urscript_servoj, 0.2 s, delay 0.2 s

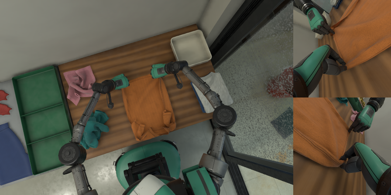R joints 95 45 -106 63 135 -51 -91, 634 -233 22, 24 -1 -97, 9 100 2, 0, tips 5 41 123, 18 51 126, 6 45 62, -10 43 56, -22 42 51. L joints 87 14 -91 53 109 -48 -68, 642 -30 19, 25 -1 -97, 1 100 -1, 0, tips 14 -37 126, 17 -52 126, 6 -44 65, -10 -41 58, -21 -40 52. Torso joints 205. Base. Camera 341 -73 1164, 16 -5 -99, -32 -95 0
servoj([1.6644, 0.7784, -1.8427, 1.1010, 2.3571, -0.8817, -1.5932]) # right
rq_move(255) # right
set_thumb([0.005, 0.041, 0.123]) # right
set_index([0.018, 0.051, 0.126]) # right
set_middle([0.006, 0.045, 0.062]) # right
set_ring([-0.010, 0.043, 0.056]) # right
set_little([-0.022, 0.042, 0.051]) # right
servoj([1.5190, 0.2385, -1.5799, 0.9250, 1.9075, -0.8356, -1.1852]) # left
rq_move(255) # left
set_thumb([0.014, -0.037, 0.126]) # left
set_index([0.017, -0.052, 0.126]) # left
set_middle([0.006, -0.044, 0.065]) # left
set_ring([-0.010, -0.041, 0.058]) # left
set_little([-0.021, -0.040, 0.052]) # left
set_torso([0.205])
set_base([0.000, 0.000, 0.0000])

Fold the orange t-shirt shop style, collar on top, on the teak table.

servoj([1.6441, 0.7600, -1.8134, 1.0654, 2.3543, -0.8546, -1.6365]) # right
rq_move(254) # right
set_thumb([0.017, 0.056, 0.119]) # right
set_index([0.020, 0.035, 0.119]) # right
set_ring([-0.010, 0.044, 0.056]) # right
set_little([-0.022, 0.041, 0.051]) # right
servoj([1.5236, 0.2325, -1.5641, 0.8996, 1.8907, -0.8170, -1.2214]) # left
set_thumb([0.016, -0.049, 0.123]) # left
set_index([0.018, -0.042, 0.123]) # left
set_middle([0.006, -0.045, 0.065]) # left
set_ring([-0.010, -0.043, 0.057]) # left
set_little([-0.021, -0.041, 0.051]) # left
set_base([0.000, 0.000, 0.0004])
